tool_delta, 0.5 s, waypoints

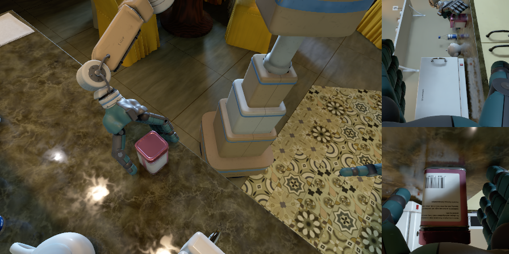R -80 607 291, 54 71 -45, 64 0 77, 128, tips 0 -77 180, 43 77 183, 14 77 183, -14 77 183, -43 77 183. L 557 505 237, -100 0 3, 0 100 1, 156, tips 0 97 180, 43 -94 183, 14 -94 183, -14 -94 183, -43 -94 183. Camera 658, 7 84 54, 100 -9 0

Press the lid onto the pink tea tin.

R497501441500500500498t500500500i500498500m500497500r500497500l500497500 L500500500t500500500i500500500m500500500r500500500l500500500
